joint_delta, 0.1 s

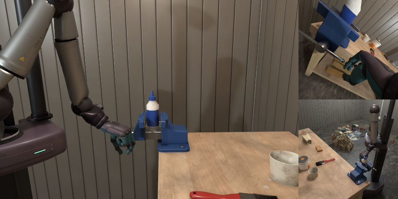R joints -78 36 12 134 -126 46 163, 159 385 24, 13 13 -98, 70 69 18, 13, tips 15 25 124, 24 52 126, 6 54 125, -10 40 66, -21 39 60. Torso joints 733. Camera 798 -53 393, -73 65 -22, 67 74 -3

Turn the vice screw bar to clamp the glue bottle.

R500501500499500500500497t500502500i499498499m500497500r500500500l500500500
